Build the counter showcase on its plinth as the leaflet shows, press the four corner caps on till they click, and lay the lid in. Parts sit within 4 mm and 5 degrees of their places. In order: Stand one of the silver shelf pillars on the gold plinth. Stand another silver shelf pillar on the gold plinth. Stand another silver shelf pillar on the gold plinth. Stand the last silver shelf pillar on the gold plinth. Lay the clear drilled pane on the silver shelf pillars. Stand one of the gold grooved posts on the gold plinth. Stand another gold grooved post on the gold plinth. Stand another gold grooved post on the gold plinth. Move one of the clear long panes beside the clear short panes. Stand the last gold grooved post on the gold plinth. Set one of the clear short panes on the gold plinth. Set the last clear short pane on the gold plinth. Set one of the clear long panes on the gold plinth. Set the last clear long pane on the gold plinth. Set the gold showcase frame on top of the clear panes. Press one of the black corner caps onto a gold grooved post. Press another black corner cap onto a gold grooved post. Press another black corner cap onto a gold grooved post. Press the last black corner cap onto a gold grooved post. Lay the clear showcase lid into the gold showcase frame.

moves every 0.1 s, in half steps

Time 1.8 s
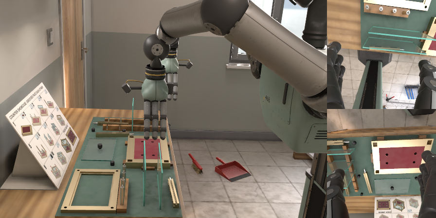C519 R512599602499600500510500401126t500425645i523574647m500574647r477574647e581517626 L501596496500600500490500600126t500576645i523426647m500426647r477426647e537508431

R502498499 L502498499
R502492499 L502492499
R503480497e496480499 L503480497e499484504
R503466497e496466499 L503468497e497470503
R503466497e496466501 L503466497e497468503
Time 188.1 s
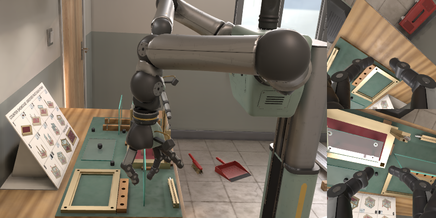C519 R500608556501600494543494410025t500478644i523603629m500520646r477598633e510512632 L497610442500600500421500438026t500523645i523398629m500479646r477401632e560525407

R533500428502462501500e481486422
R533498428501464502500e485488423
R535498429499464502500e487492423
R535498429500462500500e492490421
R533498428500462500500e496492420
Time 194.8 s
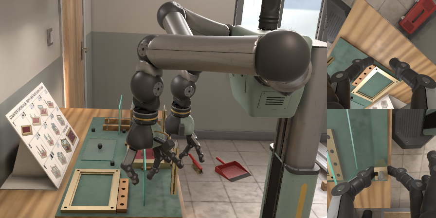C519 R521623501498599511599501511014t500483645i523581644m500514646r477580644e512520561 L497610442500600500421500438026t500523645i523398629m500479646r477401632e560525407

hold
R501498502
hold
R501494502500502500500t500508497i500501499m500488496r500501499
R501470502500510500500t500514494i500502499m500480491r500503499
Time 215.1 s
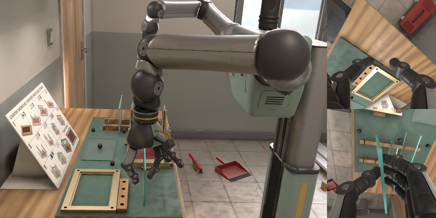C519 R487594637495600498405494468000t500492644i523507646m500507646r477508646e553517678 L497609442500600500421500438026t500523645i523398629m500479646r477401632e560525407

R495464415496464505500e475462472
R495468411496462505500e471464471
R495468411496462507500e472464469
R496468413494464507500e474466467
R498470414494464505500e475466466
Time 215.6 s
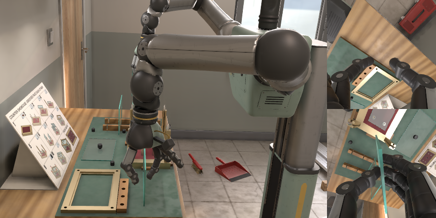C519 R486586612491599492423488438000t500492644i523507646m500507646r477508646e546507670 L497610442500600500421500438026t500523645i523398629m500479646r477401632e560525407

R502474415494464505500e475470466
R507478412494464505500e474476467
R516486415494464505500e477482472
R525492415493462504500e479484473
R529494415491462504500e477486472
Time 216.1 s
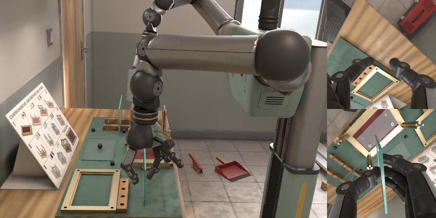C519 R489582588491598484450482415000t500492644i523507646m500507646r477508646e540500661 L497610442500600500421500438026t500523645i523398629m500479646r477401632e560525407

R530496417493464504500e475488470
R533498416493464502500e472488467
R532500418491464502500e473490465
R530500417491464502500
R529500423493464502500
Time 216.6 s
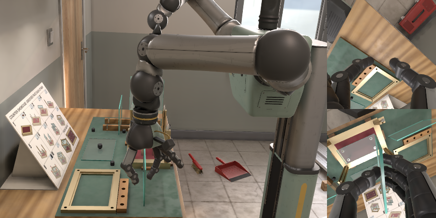C519 R498582564496597476482475405000t500492644i523507646m500507646r477508646e532496651 L497610442500600500421500438026t500523645i523398629m500479646r477401632e560525407

R524506438493468502500
R519512458493472502500
R512516479494478500500
R507516492494482500500
R502512501496488501500
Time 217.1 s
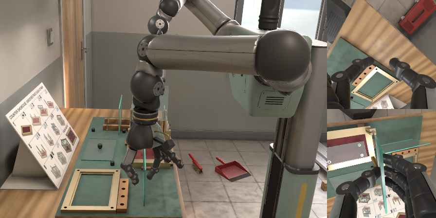C519 R501586555501596471504471404000t500492644i523507646m500507646r477508646e527498646 L497610442500600500421500438026t500523645i523398629m500479646r477401632e560525407

R501508502498494499500e497502497
R501504502500498500500
hold
hold
R503498503
Rt500519490
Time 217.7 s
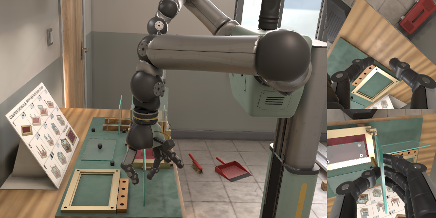C519 R501587555502596471505471405000t500492644i523507646m500507646r477508646e527498646 L497610442500600501421500438026t500523645i523398629m500479646r477401632e560525407

hold
R503498503
R503498505
hold
R503500503
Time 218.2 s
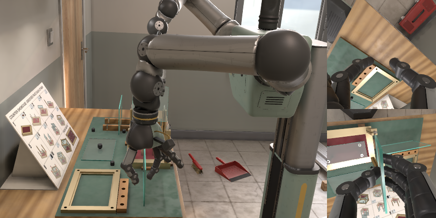C519 R501587556502596471505471405000t500491644i523507646m500507646r477508646e527498646 L497610442500600500421500438026t500523645i523398629m500479646r477401632e560525407

hold
hold
R504504501494500500500
R504512501489500501500
R503514503491500502500
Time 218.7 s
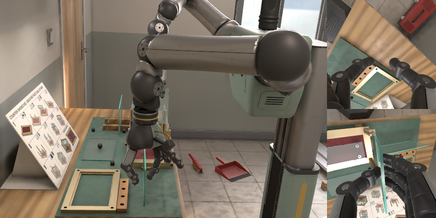C519 R501589555501594466505466406000t500491644i523507646m500507646r477508646e527501649 L497610442500600501421500438026t500523645i523398629m500479646r477401632e560525407

R503512505
R501514502
R502514501
R502514501
R501512502
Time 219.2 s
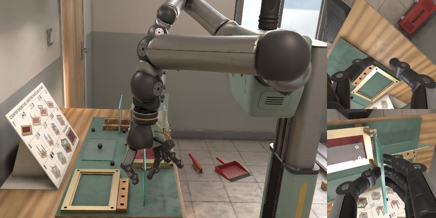C519 R501593556501594466505466406000t500491644i523507646m500507646r477508646e525503650 L497610442500600501421500438026t500523645i523398629m500479646r477401632e560525407

R503508503
R503508503
R502506501
R502504501
hold
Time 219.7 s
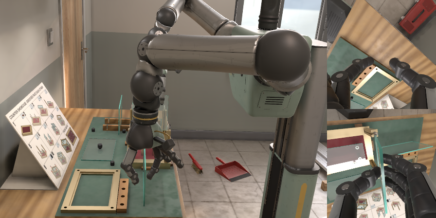C519 R501595556501594466505466406000t500491644i523507646m500507646r477508646e524504649 L497610442500600500421500438026t500523645i523398629m500479646r477401632e560525407

hold
hold
R502498501515500500500
R502498499530500503500e480450417
R502498494537500502500i500488494m500487494
R502498494535500502500
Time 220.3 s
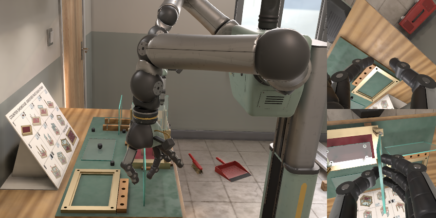C519 R501595556500598483506483402000t500491644i523507646m500507646r477508646e521496636 L497610442500600500421500438026t500523645i523398629m500479646r477401632e560525407

R503496497522500502500
R503498503
R504498509502500501500
hold
R502498501502500501500
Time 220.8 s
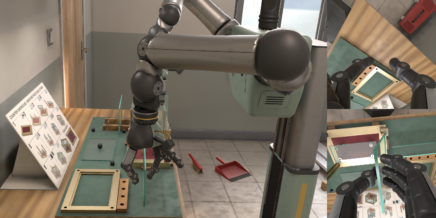C519 R501595556500600493506493400000t500491644i523507646m500507646r477507646e520493628 L497609442500600500421500438026t500523645i523398629m500479646r477401632e560525407

R501500496
R502500492498500499500i500490495r500490496
R503498490496500499500
R503498490494500500500
R503498488492500500500
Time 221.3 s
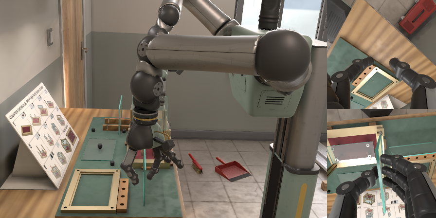C519 R501595553500600491506491401000t500491644i523507646m500507646r477508646e520494628 L497610441500600501421500438026t500523645i523398629m500479646r477401632e560525407

R504500487494500500500
R503500488
R502500492
hold
R503498503498500499500
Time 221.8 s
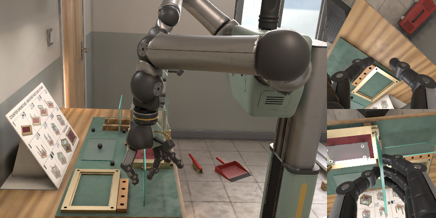C519 R501595550500599488506488401000t500491644i523507646m500507646r477508646e519495627 L497610441500600501421500438026t500523645i523398629m500479646r477401632e560525407

hold
hold
R502516501e495504490
R502534501
R502548501
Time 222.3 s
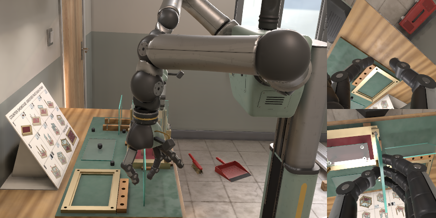C519 R502599550500599487505487401000t500491644i523507646m500507646r477508646e517496626 L497610442500600500421500438026t500523645i523398629m500479646r477401632e560525407

R501556502502500501500
R503560503i500490496r500489495
R503558503e476530483
R503558503e476530483
R502558501e476534483
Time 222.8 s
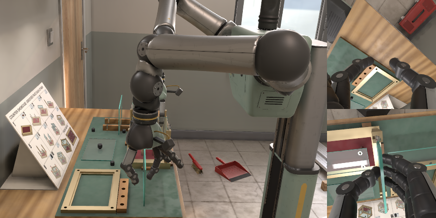C519 R502616550500599489505489401000t500491644i523507646m500507646r477508646e510504622 L497610442500600500421500438026t500523645i523398629m500479646r477401632e560525407

R502552501499502502500
R503544503
R503530503
R501518502500500500500
R501508502
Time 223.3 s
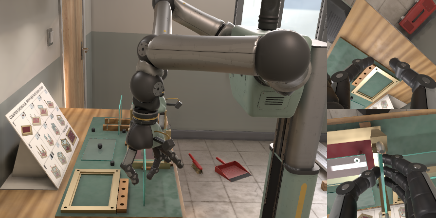C519 R502627550500599489505489401000t500491644i523507646m500507646r477508646e506511619 L497610442500600500421500438026t500523645i523398629m500479646r477401632e560525407

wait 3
Rt500510496i500495498m500494498r500494498
Rt500499500i500499500m500499500r500499500
Ri500501500m500501500r500501500
hold
Rt500500499i500501500m500501500r500501500
Rt500499500i500501500m500501500r500501500
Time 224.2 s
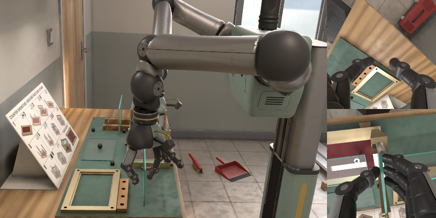C519 R501627550500599489505489401002t500489644i523509646m500509647r477509647e506512619 L497610442500600501421500438026t500523645i523398629m500479646r477401632e560525407

Rt500495500i500506500m500505500r500505500
Rt500492501i500508500m500508500r500508500
Rt500493500i500506500m500507500r500506500
Rt500496500m500504500
hold
Ri500501500
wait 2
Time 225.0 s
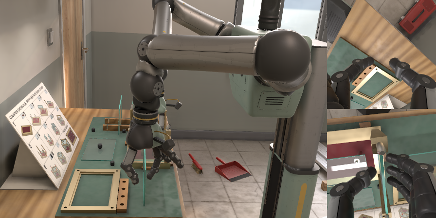C519 R501627550500599489505489401017t500482645i523516646m500516647r477516647e506512619 L497610442500600501421500438026t500523645i523398629m500479646r477401632e560525407

R501472502
R501442502500502500500
R501420502500512500500e529452515
R502416509502524499500e533450516
R493432531502532499500
